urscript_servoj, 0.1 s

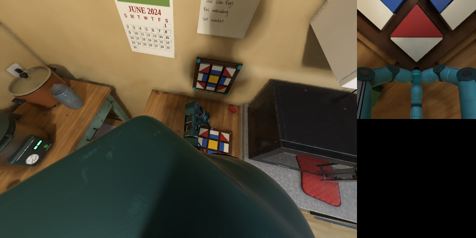R joints -49 19 75 -40 -89 -97, 406 267 44, 0 0 -100, -82 57 0, 16, tips 0 -17 137, 14 8 137, -14 8 137. Torso joints 831. Base. Head 54 62. Camera 68 52 846, 27 37 -89, 81 -59 0
servoj([-0.8520, 0.3281, 1.3071, -0.6911, -1.5461, -1.6967])
rq_move(227)
set_thumb([0.000, -0.017, 0.137])
set_index([0.014, 0.008, 0.137])
set_middle([-0.014, 0.008, 0.137])
set_torso([0.831])
set_base([0.000, 0.000, 0.0000])
set_head([0.9370, 1.0889])

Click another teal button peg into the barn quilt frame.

servoj([-0.8545, 0.3297, 1.2880, -0.6914, -1.5343, -1.6842])
rq_move(253)
set_thumb([0.000, -0.004, 0.127])
set_index([-0.004, -0.001, 0.122])
set_middle([0.003, -0.001, 0.122])
set_base([0.000, 0.000, -0.0001])
